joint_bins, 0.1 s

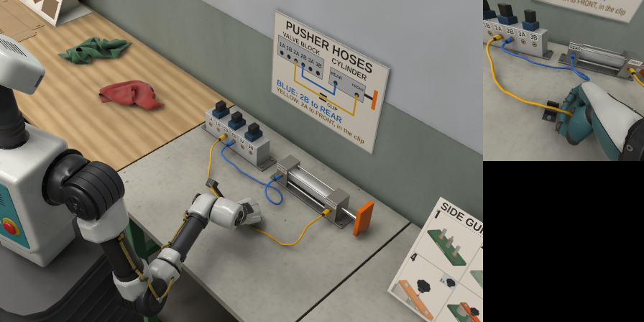R joints -3 12 103 15 -55 35, 465 -261 3, 18 39 -90, 91 -41 0, 0, tips 18 36 106, 20 53 108, 6 44 66, -10 42 59, -22 41 54. Torso joints 439. Base. Camera -575 -873 1361, 63 37 -68, 50 -87 0

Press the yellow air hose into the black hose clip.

128 128 127 128 129 128 0 128 128 128 128 128 128 128 128 128 128 128 128 128 128 128 128 128 128 128
